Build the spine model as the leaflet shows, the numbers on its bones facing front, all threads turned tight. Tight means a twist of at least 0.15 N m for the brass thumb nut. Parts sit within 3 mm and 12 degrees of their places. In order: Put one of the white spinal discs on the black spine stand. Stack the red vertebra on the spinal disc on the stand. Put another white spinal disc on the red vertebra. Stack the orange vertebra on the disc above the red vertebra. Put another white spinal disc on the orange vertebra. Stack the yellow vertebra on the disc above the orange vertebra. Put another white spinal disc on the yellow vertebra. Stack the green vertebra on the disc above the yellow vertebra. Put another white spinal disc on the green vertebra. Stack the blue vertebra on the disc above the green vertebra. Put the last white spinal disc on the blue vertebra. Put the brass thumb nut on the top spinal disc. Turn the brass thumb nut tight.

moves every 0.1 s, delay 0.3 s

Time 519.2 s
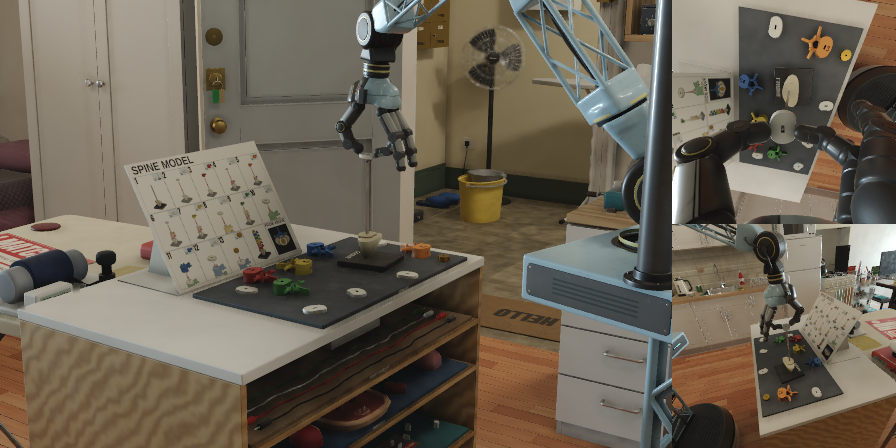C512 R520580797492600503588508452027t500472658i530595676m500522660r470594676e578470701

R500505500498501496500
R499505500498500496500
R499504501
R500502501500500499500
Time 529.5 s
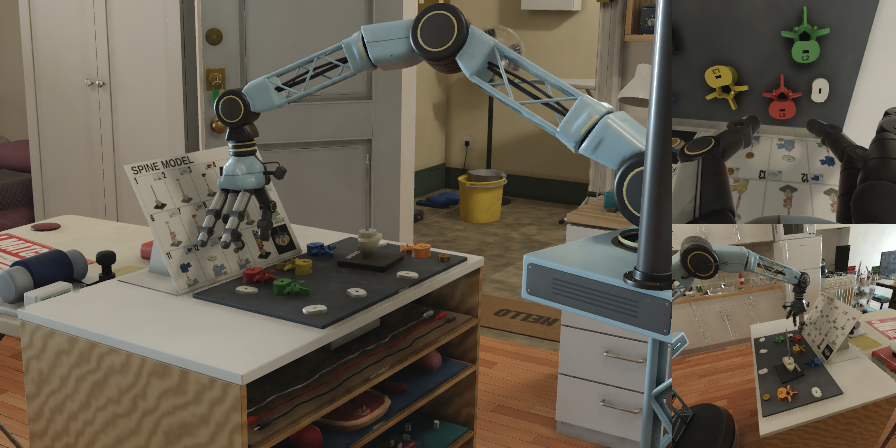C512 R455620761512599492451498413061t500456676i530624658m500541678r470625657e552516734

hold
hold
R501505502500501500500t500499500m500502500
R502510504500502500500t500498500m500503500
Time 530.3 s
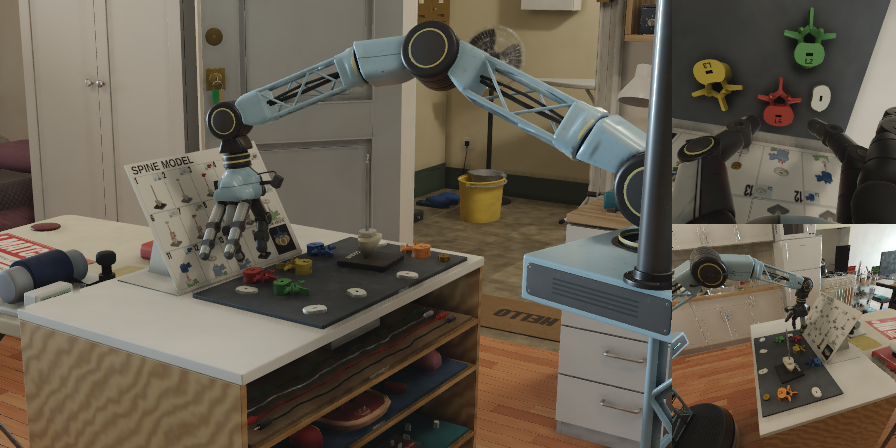C512 R455627762514598489453497412064t500455676i530624658m500543678r470625657e550522736

R500515500501501500500
R500509500
R501504500
hold
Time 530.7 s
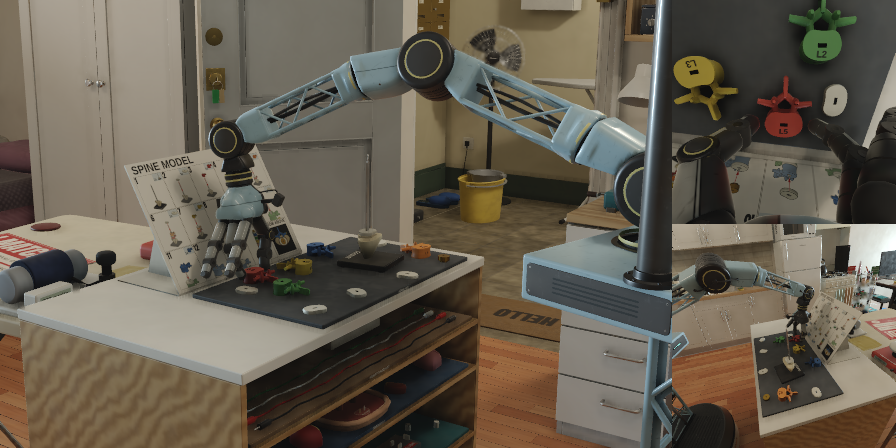C512 R456637763514598489451498413065t500455676i530624658m500543678r470625657e549526737

hold
R500500500t500502500m500499500
Rt500505500m500495500
Rt500509500m500492500
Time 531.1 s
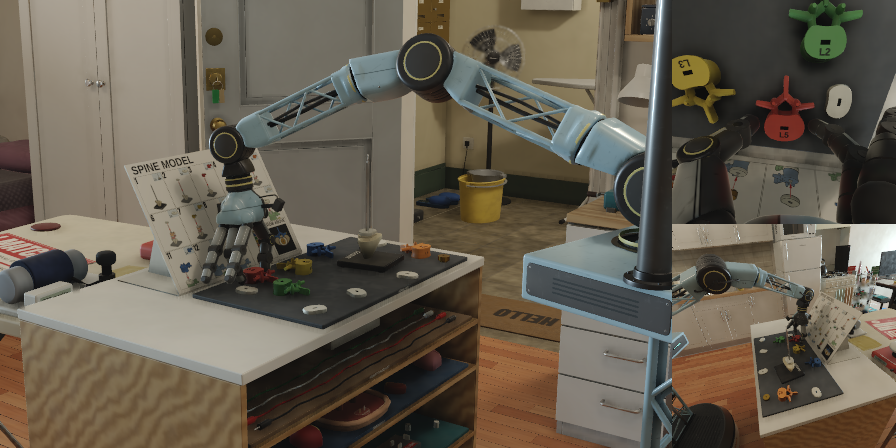C512 R456638763514598490451498413065t500455676i530624658m500543678r470625657e549526737

Rt500505500m500489500
Rt500505500m500495500
Rt500505500m500495500
Rt500506499i500499500m500494499r500499501
Rt500511497i500497503m500484496r500494505
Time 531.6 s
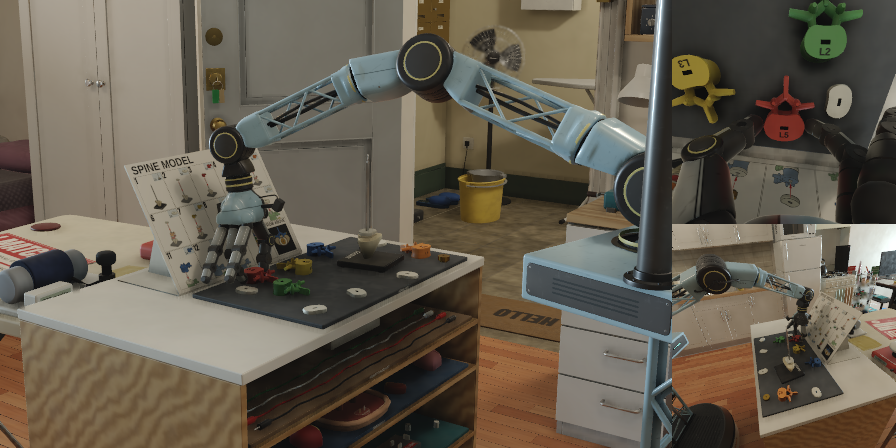C512 R456638763514598490451498413051t500461676i530624658m500535678r470625657e549526737

Rt500517495i500493506m500474492r500493506
Rt500515496i500492506m500476493r500493506
Rt500515496i500491507r500492506
Rt500514497i500492506m500479494r500492506
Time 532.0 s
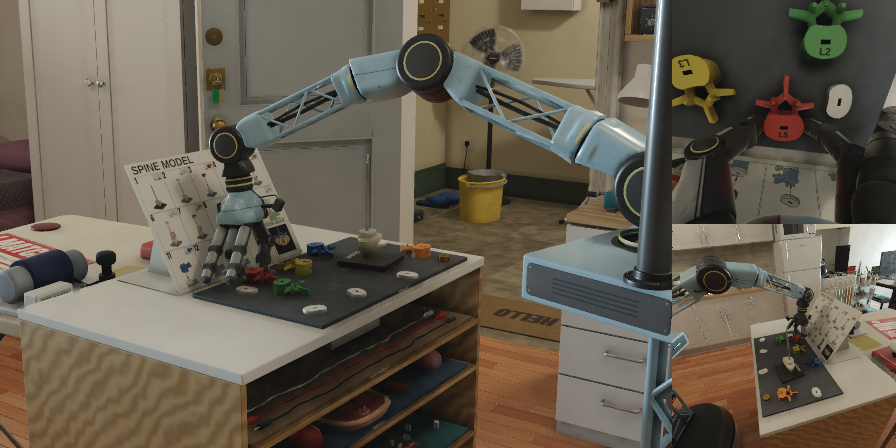C512 R456638763514598490451498413046t500464676i530620661m500533678r470622659e549526737

Rt500513497i500492505m500480495r500492506
R500499500t500515496i500496502m500477493r500492505
R500495500t500517496i500498501m500474492r500492505
R501488501500500501500t500518495i500495503m500473491
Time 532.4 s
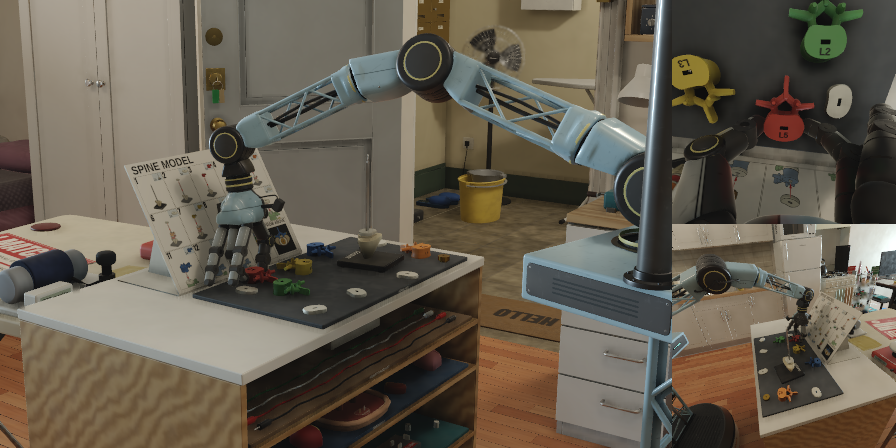C512 R456638763514598490451498413046t500464676i530610669m500533678r470612667e549526737

R505476503503500505500i500493504r500494503
R510465507506500509500i500494503
R515460510508500513500r500495502e542444505
R518463513510500516500i500497501r500495502e553445512
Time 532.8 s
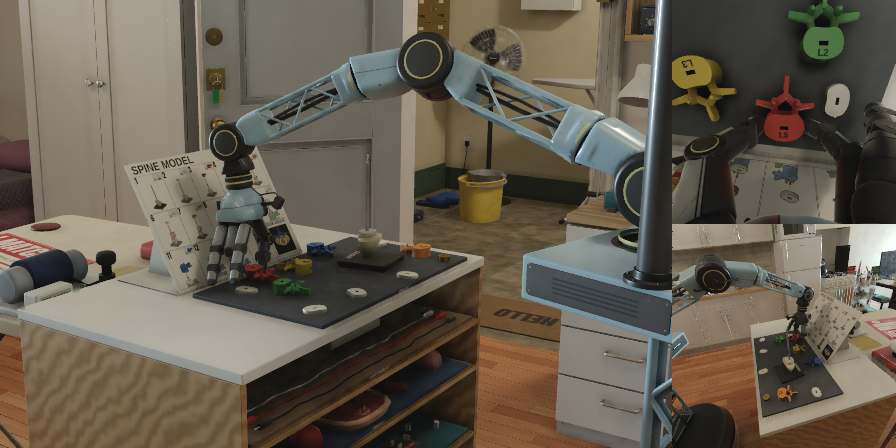C512 R456635763513599490451498413045t500464676i530606671m500533678r470605672e552521737

R520465515511499517500i500496502r500495502e556449511
R521463515511499517500e552451500
R524460517509499514500i500495502r500497501
R528456520508498510500
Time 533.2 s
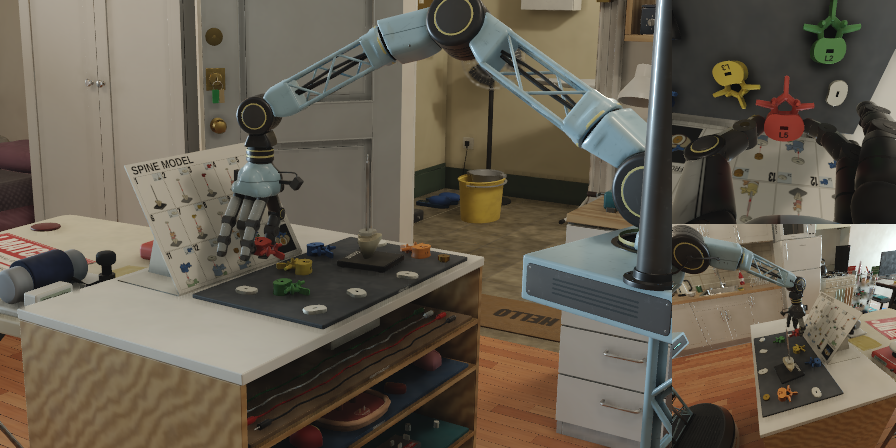C512 R462619769492600504451500413045t500464675i530600674m500533678r470598675e572497740

R533454522505498504500
R536454521500498496500
R536456521494498489500e520489500
R536458521489498483500e500497496
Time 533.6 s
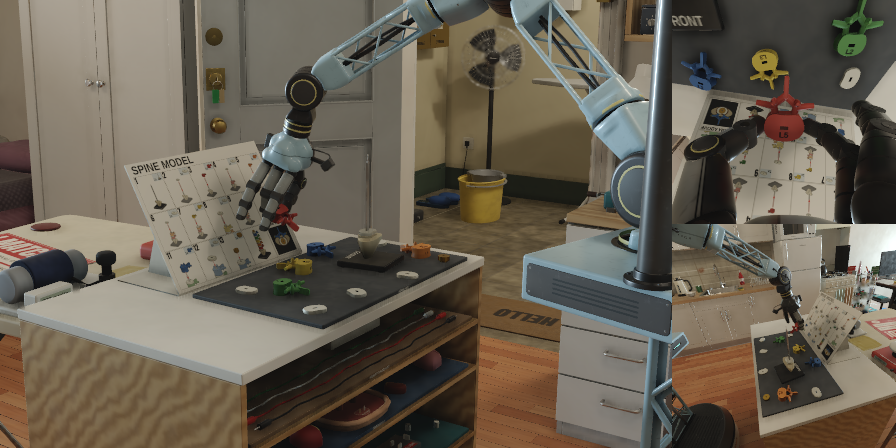C512 R475598778473595518453503412045t500464675i530594676m500533678r470594676e592479735

R533460517487499480500e483504493
R529464514486499479500e471512495
R524471511487500481500e470517500
R516480507490500486500
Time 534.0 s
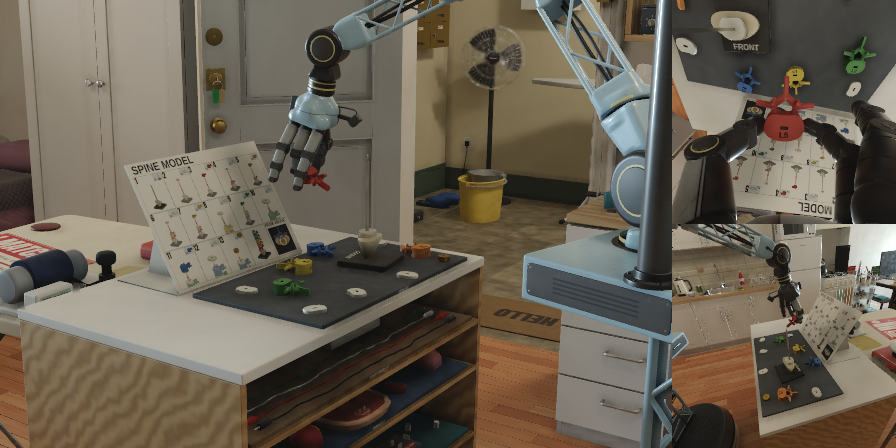C512 R491579786493600505456502410045t500464675i530594676m500533678r470594676e595476733

R509489503494500491500
hold
hold
R500501499500500498500
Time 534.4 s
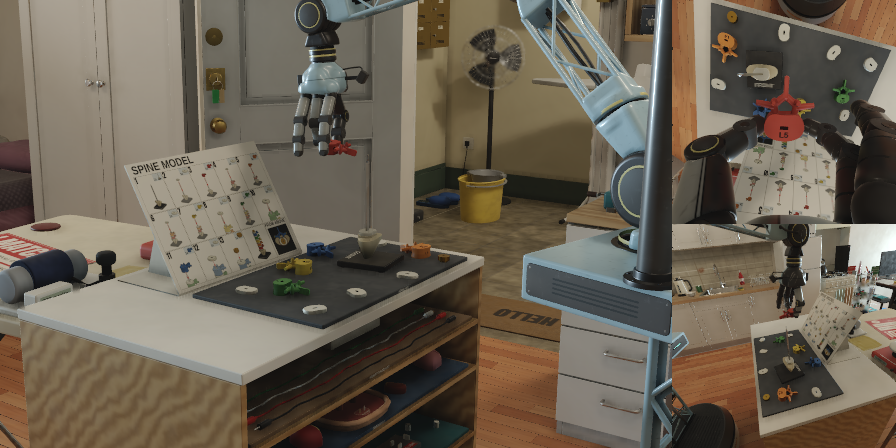C512 R499570790512599492457498410045t500464675i530594676m500533678r470594676e587481734

hold
hold
R506499503
R513499506
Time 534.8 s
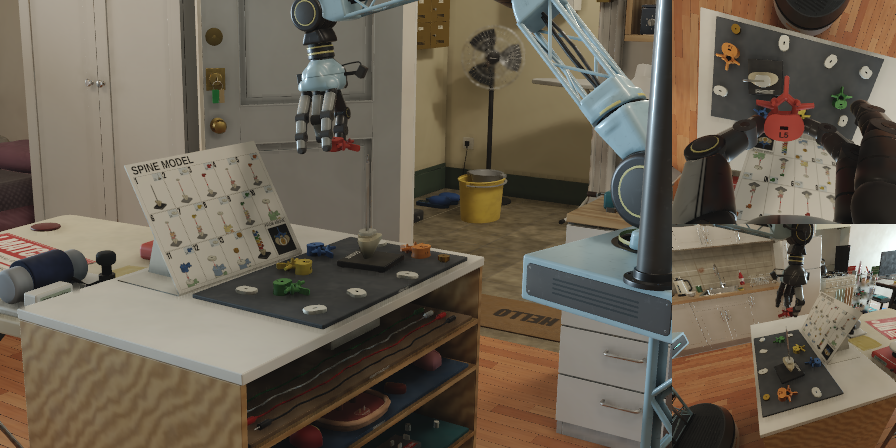C512 R500570790515598491457498410045t500464675i530594676m500533678r470594676e586482734

R523500509
R530501511
R533502512
R530504511
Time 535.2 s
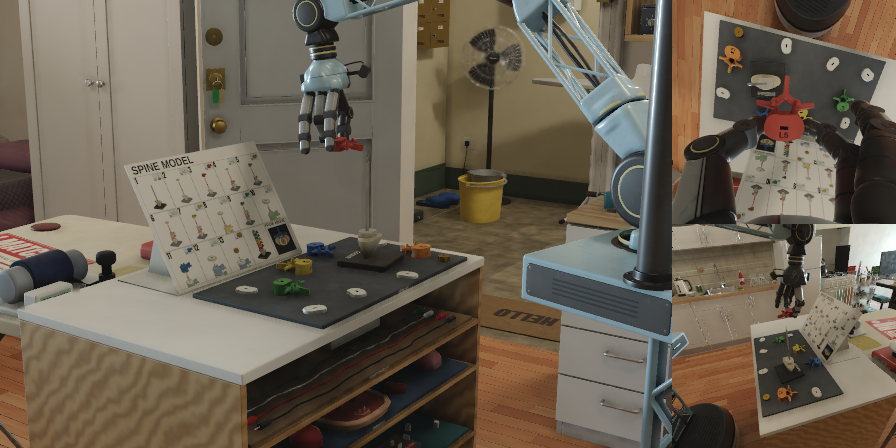C512 R503570791515598491457498410045t500464675i530594676m500533678r470594676e589480735

R522506508499500499500
R513505505
R505503502
hold
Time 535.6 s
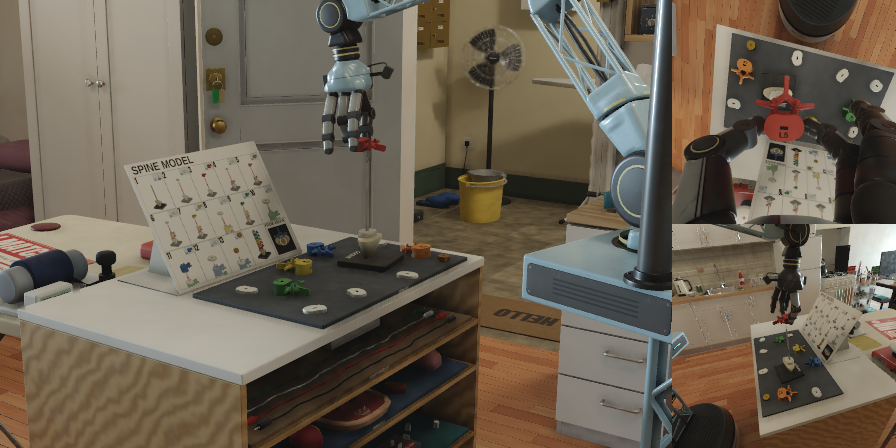C512 R517572796515598491457498410045t500464675i530594676m500533678r470594676e596476735

hold
hold
R500501500
R500502500
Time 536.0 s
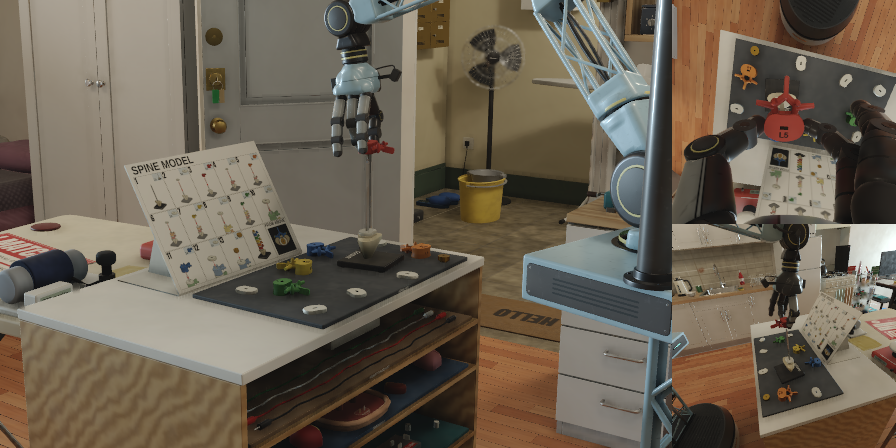C512 R519573797516598490457498410045t500464675i530594676m500533678r470594676e597476735

R500503500
R501503500
R501503500
R500503500
R500503500
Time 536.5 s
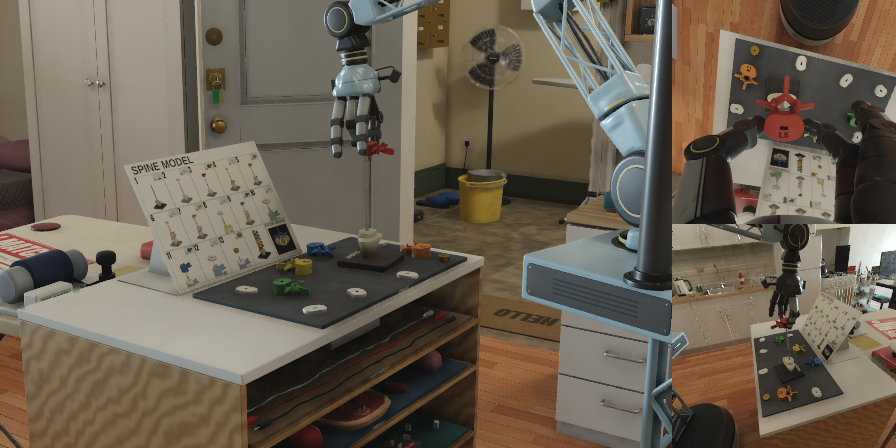C512 R519574797516598490457498410045t500464675i530594676m500533678r470594676e597476735

R500503500
R500504500
R500505500
R500505500
